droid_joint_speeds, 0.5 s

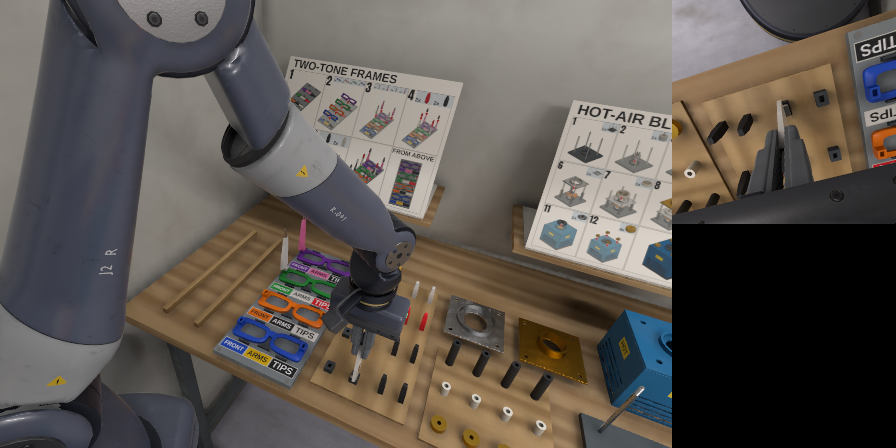R joints 70 32 103 0 45 -36, 192 -364 84, 0 0 -100, 56 83 0, 5. Torso joints 494. Camera -154 -221 568, 81 -19 -55, -18 -98 8

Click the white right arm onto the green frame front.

[-0.02, -0.08, -0.03, 0.00, 0.11, 0.02, 1.00, 0.000]
